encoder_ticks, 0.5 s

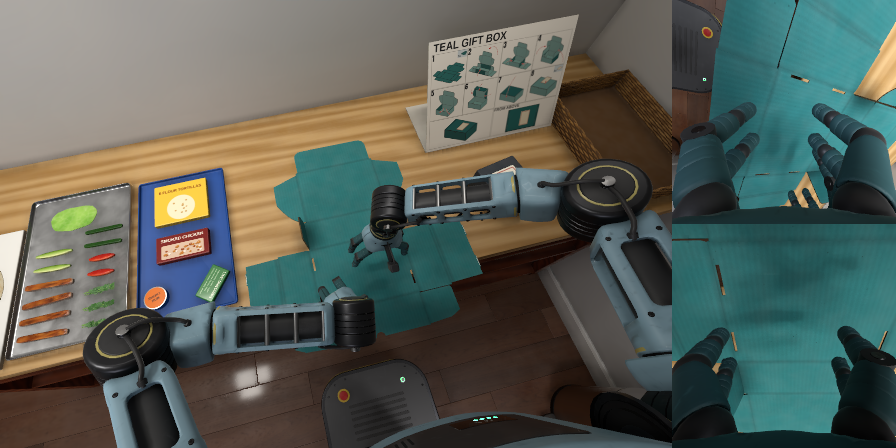R joints 87 18 -113 87 -92 66 160, 461 -45 932, -1 0 -100, 1 100 0, 108, tips 18 -62 131, 19 61 131, -19 61 131, -19 -62 131. L joints 73 34 -105 128 -135 85 120, 350 75 952, 31 3 -95, 90 32 30, 55, tips 18 36 131, 19 -35 131, -19 -35 131, -19 35 131. Torso joints 818. Base. Camera 215 104 1681, 41 -8 -91, -23 -97 -2
3037,2251,758,3037,1005,2796,3872,108,18,-62,131,19,61,131,-19,61,131,-19,-62,131,2873,2436,853,3509,516,3015,3408,55,18,36,131,19,-35,131,-19,-35,131,-19,35,131,818,0,0,2048

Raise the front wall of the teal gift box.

2976,2223,735,2973,972,2748,3859,108,18,-62,131,19,62,131,-19,62,131,-19,-62,131,2850,2287,688,3547,338,3137,3426,55,18,36,131,19,-35,131,-19,-36,131,-19,35,131,818,0,0,2048
